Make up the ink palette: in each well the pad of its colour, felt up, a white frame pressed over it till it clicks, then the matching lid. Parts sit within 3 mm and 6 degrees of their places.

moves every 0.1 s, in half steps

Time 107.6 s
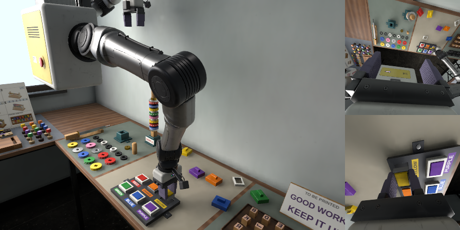C520 R496637417500600500427500431031e501522372 L451489534500600500569500428094e399459594

R501506503
hold
R500500500
hold
hold
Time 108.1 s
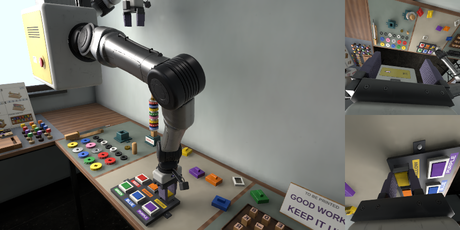C520 R496637417500600500428500431031e500523372 L451489534500600500569500428094e399459594

R500510500
R500520500
R500520500
R500516500500500500511
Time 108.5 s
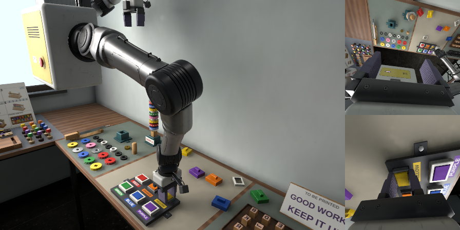C520 R496641417500600500428500431031e499526372 L451489534500600500569500428094e399459594

hold
R500502500
hold
hold
hold
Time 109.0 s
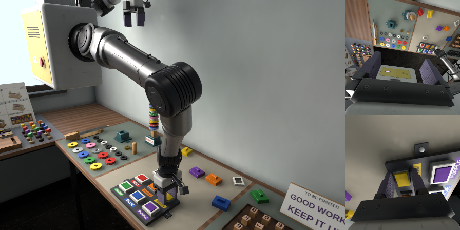C520 R496642417500600500428500431042e499528372 L451489534500600500569500428094e399459594

R500482500
R498466504500500500511
R497468521
R492478542
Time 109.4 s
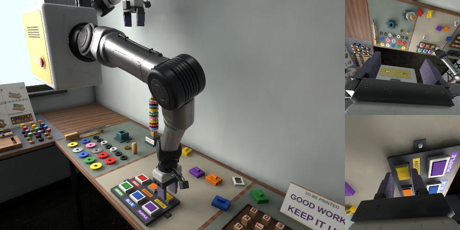C520 R495636419500600500428500431042e500524372 L451489533500600500569500428094e399459594

R485486568
R481492586
R480498592
R480500592
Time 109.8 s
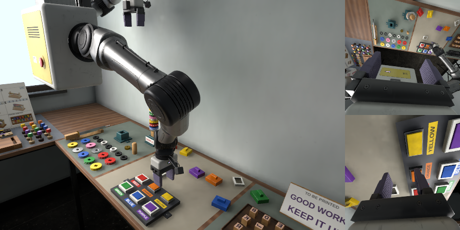C520 R491634436500600500428500431053e498536374 L451489534500600500569500428094e399459594

R480502592
R481504590e487586543
R483510582
R487516569
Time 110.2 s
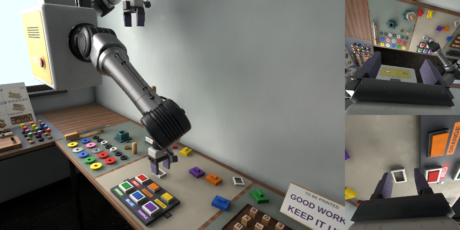C520 R487635456500600500428500431053e494554382 L451489534500600500569500428094e399459594

R491518540
R495514511
R501508498
R501504498
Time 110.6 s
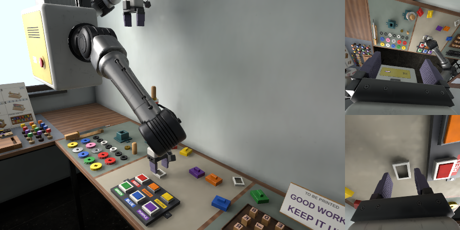C520 R486638460500600500428500431053e492560386 L451489534500600500569500428094e399459594

R500502500
hold
hold
hold
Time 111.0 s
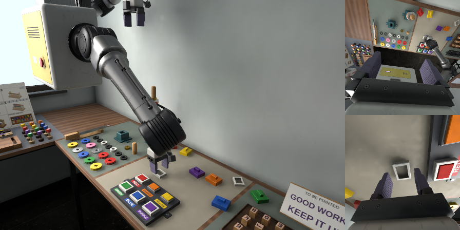C520 R486639460500600500428500431053e492560386 L451489534500600500569500428094e399459594

R500518500
R501534498500502500475
R500530500
R500516500
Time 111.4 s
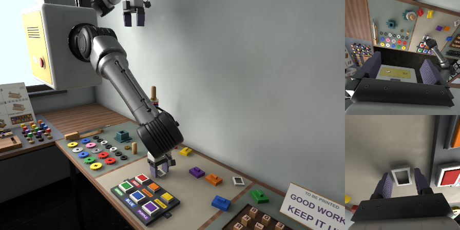C520 R486644460500600500427500432053e491563386 L451489534500600500569500428094e399459594

R500506500
hold
hold
R499476493
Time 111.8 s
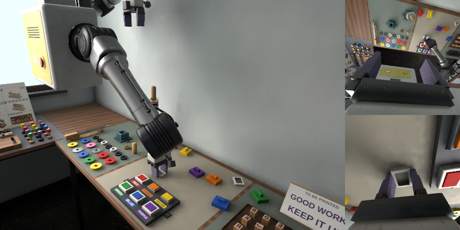C520 R486645460500600500427500432038e490563387 L451489534500600500569500428094e399459594

R497452481
R496446454
R490452430
R486466415
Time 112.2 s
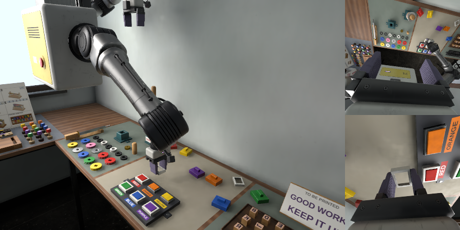C520 R485634451500600500427500432038e494550379 L451489534500600500569500428094e399459594

R488482411
R487498417499498502500
R490508430
R495514458
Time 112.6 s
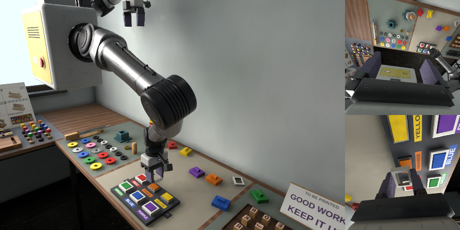C520 R482632433500600500428500431038e496534372 L451489534500600500569500428094e399459594

R498514486
R497510501
R499506502
hold
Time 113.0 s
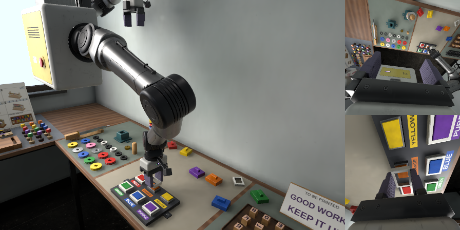C520 R482635431500600500428500431038e496535372 L451489534500600500569500428094e399459594

hold
hold
R500510500
R501520498
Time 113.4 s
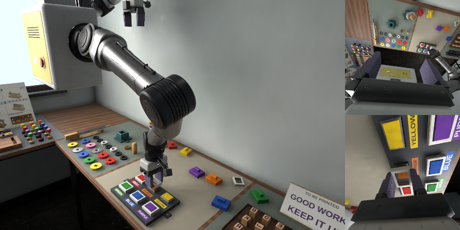C520 R482635431500600500428500431038e495535372 L451489534500600500569500428094e399459594

R500526500e496518505
R500526500
R502524501
R500520500
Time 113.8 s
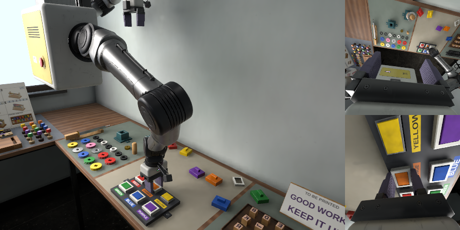C520 R482641431500600500428500431038e494539372 L451489534500600500569500428094e399459594

R500520500
R501526498
hold
R501528498
hold
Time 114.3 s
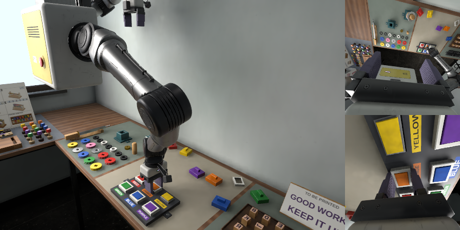C520 R482641431500600500428500431038e494540372 L451489533500600500569500428094e399459594

hold
R501514498
R501504498500500500511
R502502501
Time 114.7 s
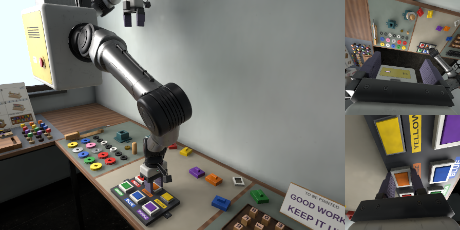C520 R482641431500600500428500431038e494540372 L451489534500600500569500428094e399459594

hold
hold
hold
hold
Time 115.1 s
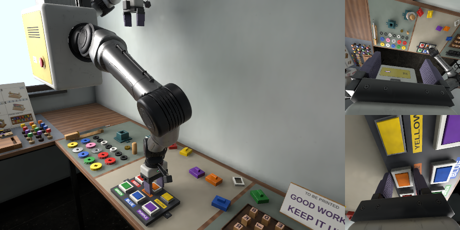C520 R482642431500600500428500431049e494540372 L451489534500600500569500428094e399459594

hold
hold
R500482500
R504466500500500500516
R530468502498494499500
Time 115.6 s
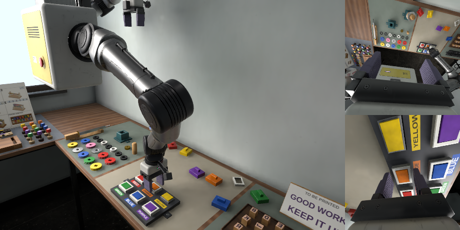C520 R483638431500600500428500431049e495537372 L451489534500600500569500428094e399459594

R557478510500486500500
R583488516500480500500
R602494518500474500500
R608496518500472500500
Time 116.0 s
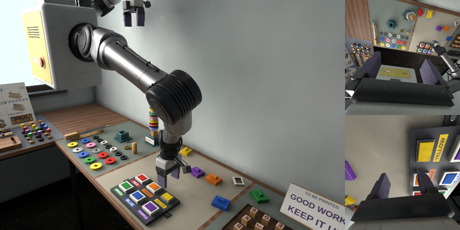C520 R499635434500600500439500421065e500533375 L451489534500600500569500428094e399459594

R609496521500474500500
R607498520500474500500
R607500520500472500500
R608500518500472500500
